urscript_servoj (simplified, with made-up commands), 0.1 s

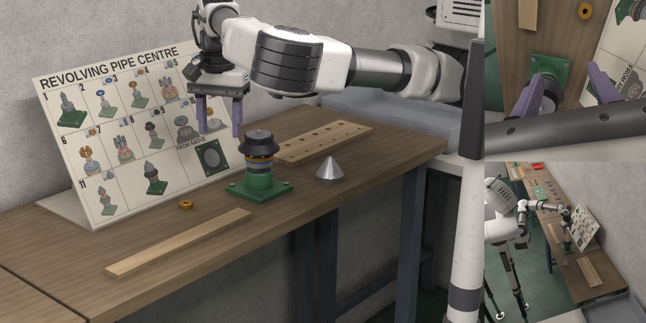R joints -80 102 86 114 78 89 32, 651 166 1009, 0 0 -100, 91 41 0, 58. Torso joints 676. Base. Camera -402 1193 1524, 65 -67 -37, -72 -69 -2
servoj([-1.4026, 1.7758, 1.4976, 1.9982, 1.3566, 1.5473, 0.5519])
rq_move(120)
set_torso([0.676])
set_base([0.000, 0.000, 0.0000])

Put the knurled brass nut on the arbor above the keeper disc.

servoj([-1.4127, 1.7593, 1.5484, 1.9270, 1.3892, 1.5221, 0.4661])
